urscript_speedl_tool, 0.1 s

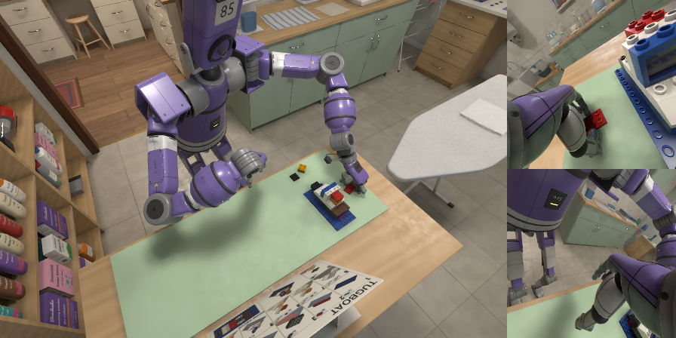R -22 727 546, 0 100 0, 30 0 95, 53, tips 15 0 124, 15 94 126, 7 43 74, -10 40 66. L 372 866 566, 1 100 0, -71 1 70, 15, tips 17 -25 107, 18 -67 107, 6 -44 63, -10 -43 56. Base. Camera 1729, -3 79 62, 100 3 0

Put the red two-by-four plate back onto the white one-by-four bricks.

speedl(in_tool([0.000, 0.000, 0.000, 0.00, 0.00, 0.00]), a=5) # right
rq_move(113) # right
set_thumb([0.000, 0.000, 0.000]) # right
set_index([0.000, 0.000, 0.000]) # right
set_middle([0.000, 0.000, 0.000]) # right
set_ring([0.000, 0.000, 0.000]) # right
speedl(in_tool([0.000, 0.000, -0.040, 0.00, 0.00, 0.00]), a=5) # left
rq_move(252) # left
set_thumb([0.000, 0.000, 0.000]) # left
set_index([0.000, 0.000, 0.000]) # left
set_middle([0.000, 0.000, 0.000]) # left
set_ring([0.000, 0.000, 0.000]) # left
set_base([0.000, 0.000, 0.00])
